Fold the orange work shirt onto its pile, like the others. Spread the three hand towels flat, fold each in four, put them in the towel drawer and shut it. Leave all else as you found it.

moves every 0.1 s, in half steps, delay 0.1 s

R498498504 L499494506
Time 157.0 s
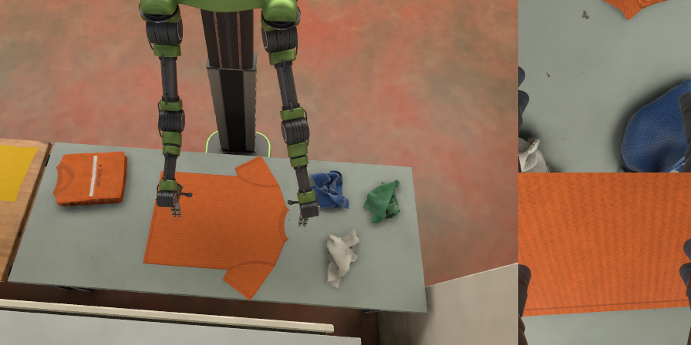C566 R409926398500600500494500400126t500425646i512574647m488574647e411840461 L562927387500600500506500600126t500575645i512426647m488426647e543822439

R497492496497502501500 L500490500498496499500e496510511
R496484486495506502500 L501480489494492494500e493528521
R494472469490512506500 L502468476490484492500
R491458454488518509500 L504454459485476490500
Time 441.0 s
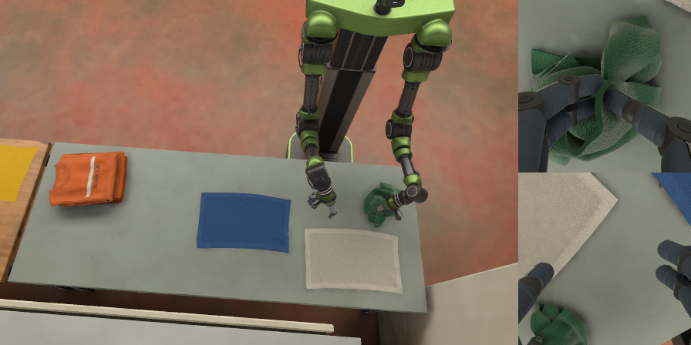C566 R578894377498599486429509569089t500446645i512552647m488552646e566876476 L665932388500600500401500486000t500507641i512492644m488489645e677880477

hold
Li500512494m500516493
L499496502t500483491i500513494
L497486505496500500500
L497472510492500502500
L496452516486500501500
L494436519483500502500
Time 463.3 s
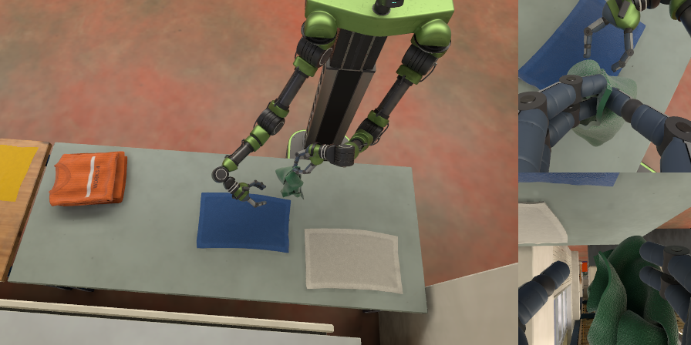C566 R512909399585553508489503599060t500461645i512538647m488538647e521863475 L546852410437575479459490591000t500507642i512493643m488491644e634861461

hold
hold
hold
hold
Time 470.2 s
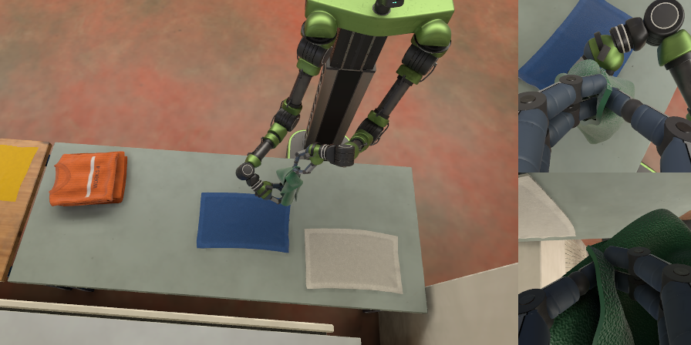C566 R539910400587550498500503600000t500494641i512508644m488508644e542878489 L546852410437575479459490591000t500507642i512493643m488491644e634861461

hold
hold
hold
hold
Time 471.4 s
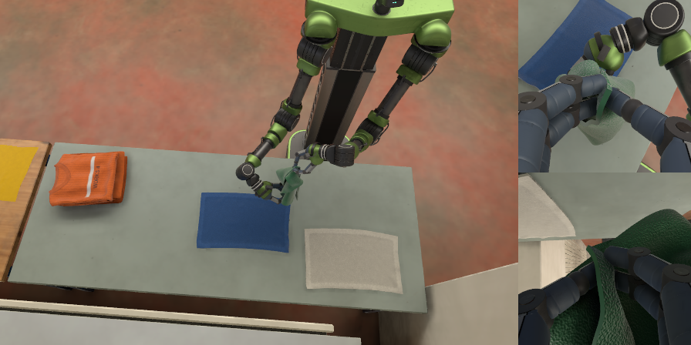C566 R539910400587550498500503600000t500494641i512508644m488508644e542878489 L546852410437575479459490591000t500507642i512493643m488491644e634861461

hold
hold
R502488501495498504500 L508494502497498501500
R500478500490494510500 L517490502496496500500
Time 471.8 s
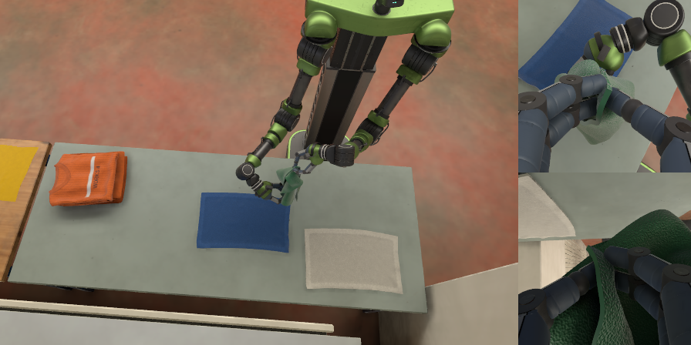C566 R539910400586550498500504600000t500494641i512508644m488508644e542878489 L547852410437574479459491591000t500507642i512493643m488491644e634861461

R498462499483490518500 L527486501494492499500
R498452499480488523500 L535482499494490499500
R496446498477488526500 L538480498494488499500
R496444498474486527500 L540478497494488499500
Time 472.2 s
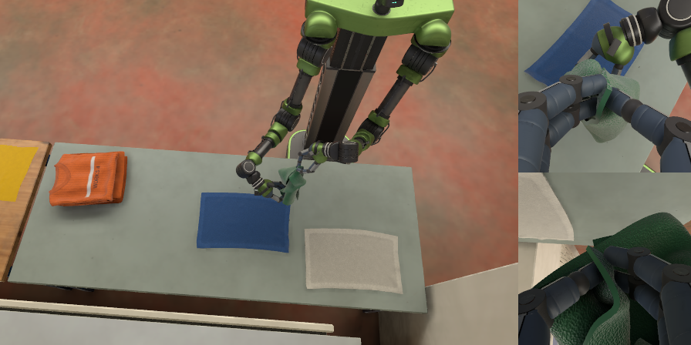C566 R538903399579561497492515599000t500494641i512508644m488508644e543879489 L552849409438574473454494589000t500507642i512493643m488491645e636863462

R495444497473486529500 L540480497492488498500
R495444497473486529500t500516491 L540480497492488498500
R495444497476486528500 L539480499492488498500
R496444500476486528500 L539478499492488498500
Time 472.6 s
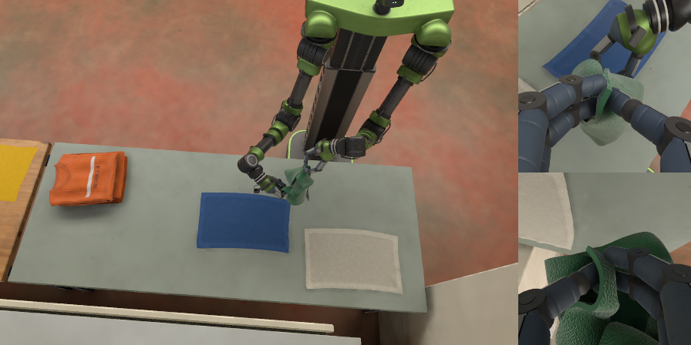C566 R537894398568573493480528594000t500494641i512507644m488508644e543879488 L559846408442573465447499585000t500507642i512493643m488491645e638865463

R496444498474486527500 L539478499492488498500t500483491
R496444498474486527500 L539480499494488499500
R495444497474486527500 L539480499494488499500
R495444497476486528500 L539480496492488498500
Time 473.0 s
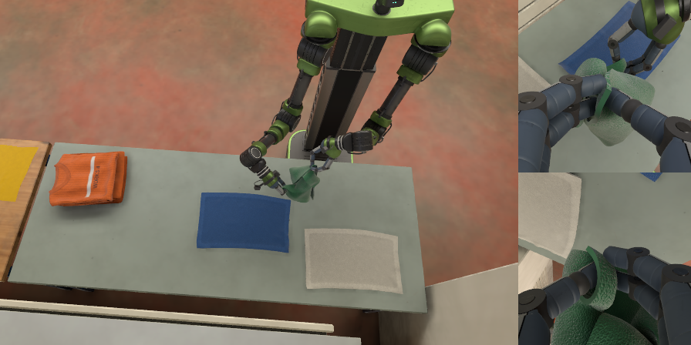C566 R535884397555582486466538586000t500494641i512507644m488508644e543878487 L565843407445572457441503581000t500507642i512493643m488491645e640866464

R496446498476486528500 L539478496492488498500
R496446500474486527500 L540478497492488498500
R496446500474486527500 L540480497492488498500
R496446500473486529500 L539480499492488498500
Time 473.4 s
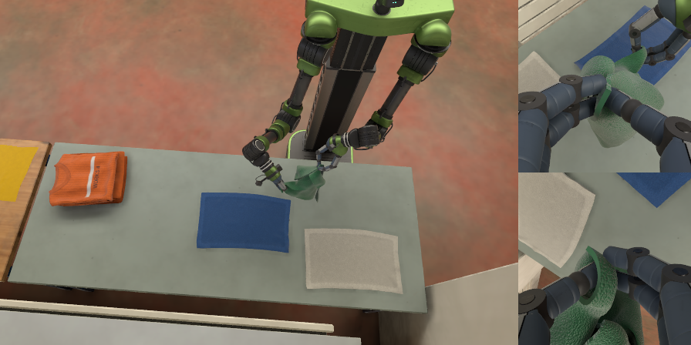C566 R534875397542588476452544576000t500495641i512507644m488508644e542877486 L572839406450570450435508576000t500507642i512493643m488491645e642867464

R496444498475486530500 L535480499492488498500
R496440498476486528500 L533478498494488499500i500512495
R498436499474486527500 L527480497494488499500
R498432499474486527500 L520478497494490499500t500483491
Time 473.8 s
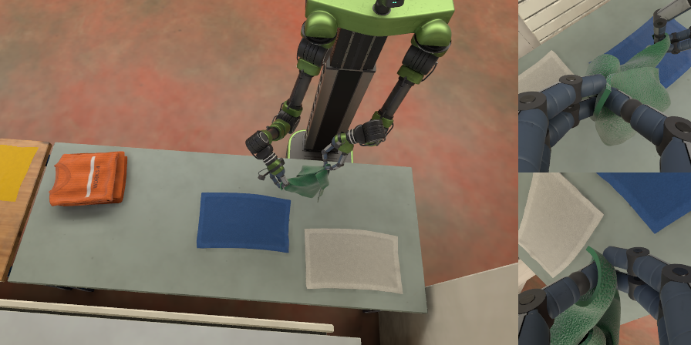C566 R532865396529589465438545564000t500495641i512507644m488508644e542876484 L578836405454569444430511571000t500507642i512493643m488491645e643867464

R501428498474486527500 L514478496494490499500
R501424498476486528500 L510478499496492500500
R501422498473486529500 L508478498496492500500m500516492
R500424500473486529500 L508478498496492500500i500513494
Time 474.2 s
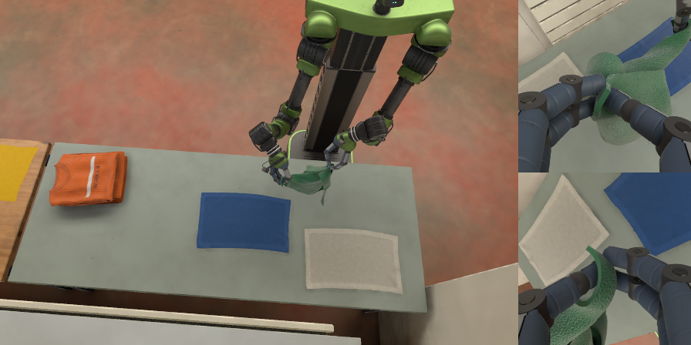C566 R531852395517587453425542551000t500495641i512507644m488508644e540874480 L579832403458567439426514566000t500506642i512493644m488490645e641866463

R503422499474486527500 L508478498494492499500
R503424499476486528500 L508478498494492499500
R501424498476488528500 L506478497494492499500
R500424500474488527500 L506478497496492500500
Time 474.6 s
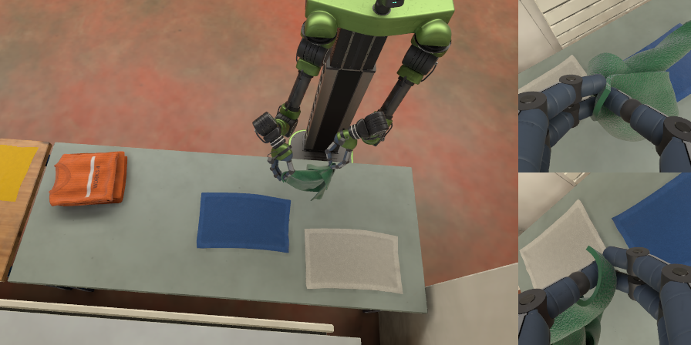C566 R531838394506580441415535539000t500495641i512507644m488508644e538871475 L580828402461565435423516562000t500506642i512493644m488490645e640865462

R500424500474486527500 L508478498496492498500
R500424500473486529500 L508478498495492497500
R500422500475486530500 L508478498494490499500
R500424500475486530500 L506478497494490499500m500517492
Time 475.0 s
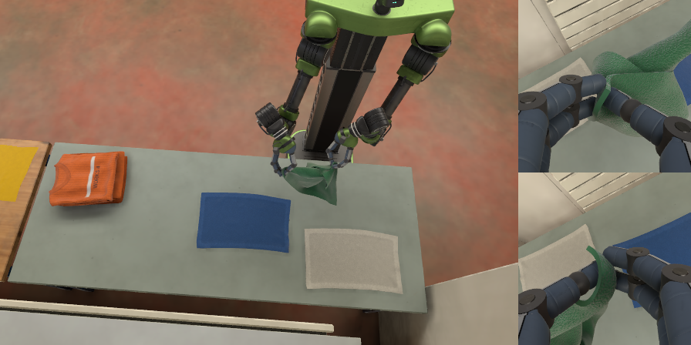C566 R530824393499570429407525526000t500495641i512507644m488508644e535867471 L581825401465563431420519557000t500506642i512493644m488490645e638863461

R501424498474486527500 L508478498496492500500
R501424498474486527500 L508478498496492500500
R499424497474486527500 L508478498496492500500
R498426499476486528500 L508478498494492499500t500483491
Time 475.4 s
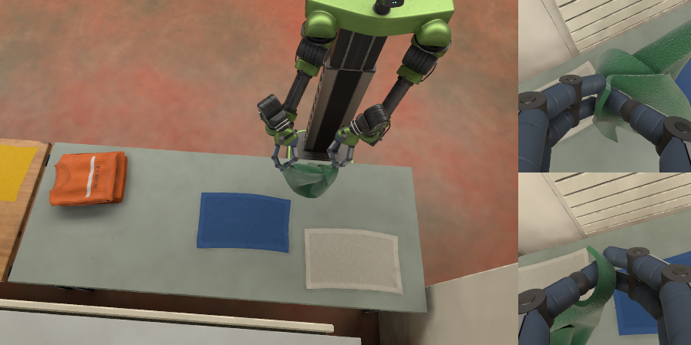C566 R530811392494557418402512515000t500495641i512507644m488507644e531862466 L582821400469562427418521553000t500506642i512493644m488490645e636861460

R500436500478488524500 L508480498495492497500
R502452501483492518500 L505486498496494498500
R502472501490496510500 L504492500
hold
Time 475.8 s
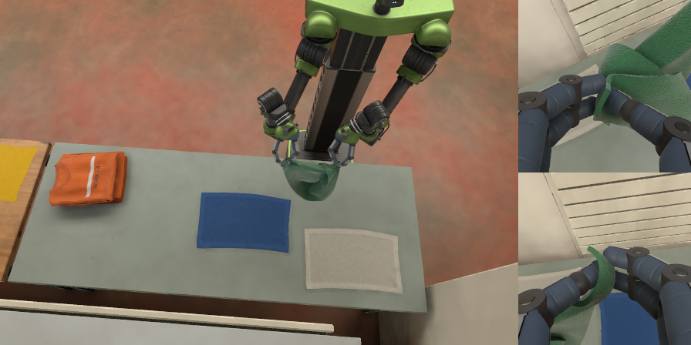C566 R529802391493547412400501509000t500494641i512507644m488507644e529858463 L583819399472560425416523549000t500506642i512493644m488490646e634860460

R503494504
R503496504
hold
hold
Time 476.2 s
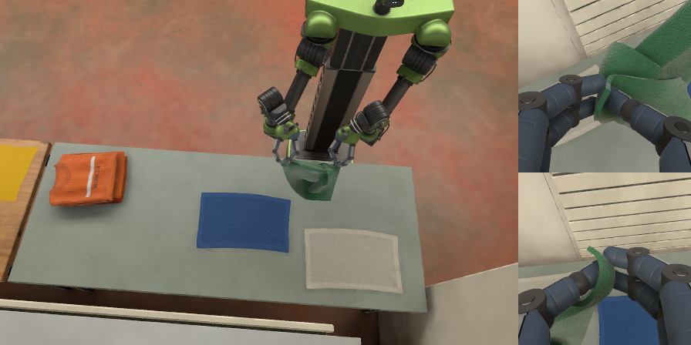C566 R529801391493547412400500508000t500494641i512507644m488507644e529858463 L583819399472560425416523549000t500506642i512493644m488490646e634860460

Lt500489494i500508496m500512494
Lt500506501i500492501m500496499
Lt500523504i500478503m500481501
Lt500528504i500475503m500476502
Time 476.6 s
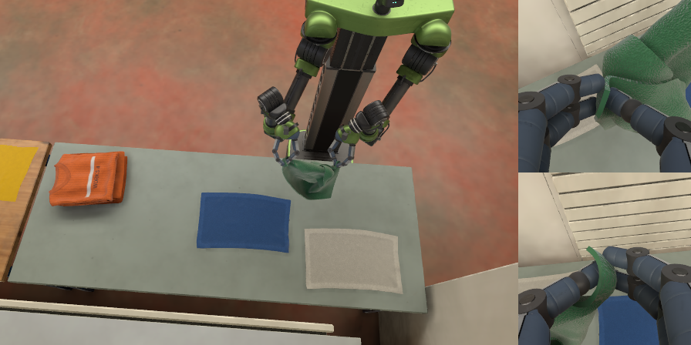C566 R529801391493547412400501509000t500495641i512507644m488507644e529858463 L583819399472560425416523549008t500511642i512487645m488487645e634860460

Lt500524503i500479502m500478502
Lt500512501i500489501m500489501
Lt500504500i500496500m500496500
hold
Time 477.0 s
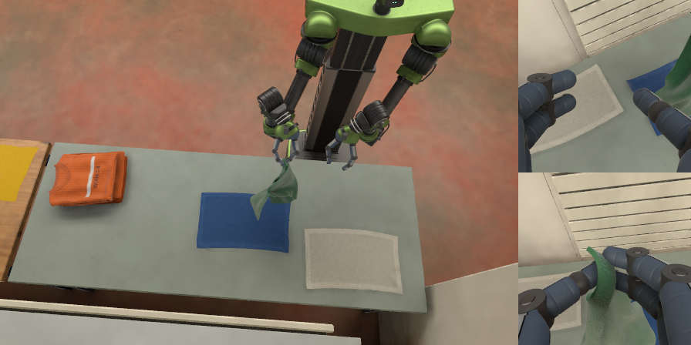C566 R529801391493547412400500508000t500495641i512507644m488507644e529858463 L583819399473560425416523549050t500534646i512467647m488467647e634860460

hold
hold
hold
hold
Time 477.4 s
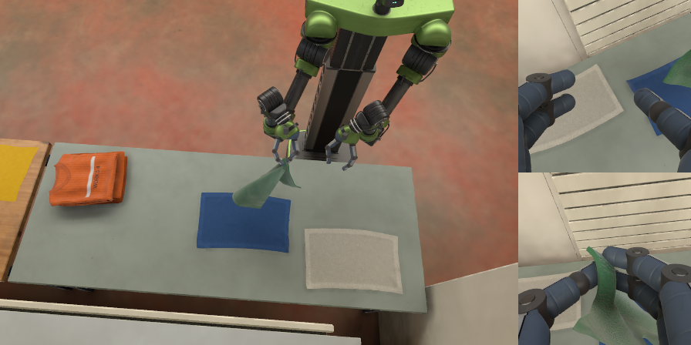C566 R529801391493547412400500508000t500495641i512507644m488507644e529858463 L583819399473560425416523549050t500534645i512467647m488467647e634860460

hold
hold
hold
hold
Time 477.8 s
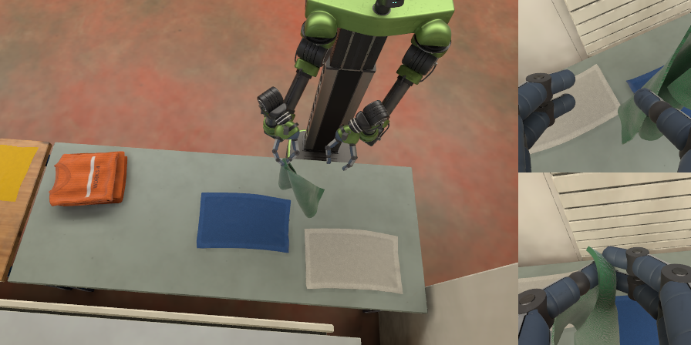C566 R529801391493547412400500508000t500495641i512507644m488507644e529858463 L583819399473560425416523549050t500534645i512467647m488467647e634860460

hold
hold
hold
hold
